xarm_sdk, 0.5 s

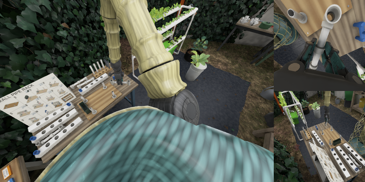R 580 -421 139, 0 0 -100, 57 -82 1, 28. Base. Camera 93 -57 853, 34 -44 -83, -80 -60 0
arm.set_servo_cartesian([579.7, -421.3, 138.7, 179.7, -0.1, 35.0])
arm.set_gripper_position(211)
base.move(0.0, 0.0, 0.0)

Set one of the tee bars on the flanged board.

arm.set_servo_cartesian([596.1, -387.8, 170.9, 179.9, 0.0, 14.0])
arm.set_gripper_position(3)
